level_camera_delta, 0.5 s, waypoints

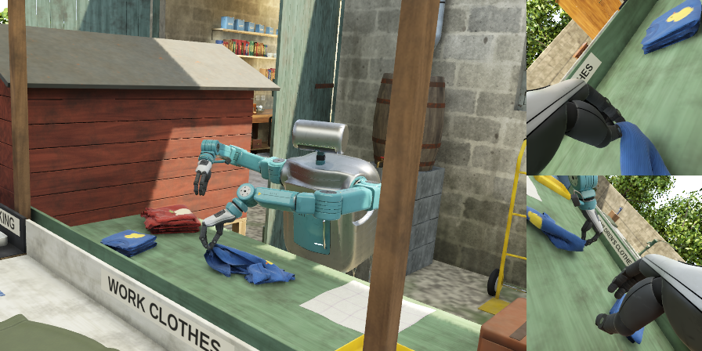R -218 526 2111, -5 97 -26, -19 -26 -95, 38, tips 15 20 124, 21 74 125, 4 73 125. L -147 631 1772, -11 99 -5, 93 12 34, 0, tips 13 -42 123, 21 -54 126, 4 -52 124. Base. Camera 718, 1 20 98, 100 -6 0

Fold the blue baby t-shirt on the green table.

R500500500500500500501t500500500i500500500m500500500 L451539523501522500500t505477490i498520491m501505497
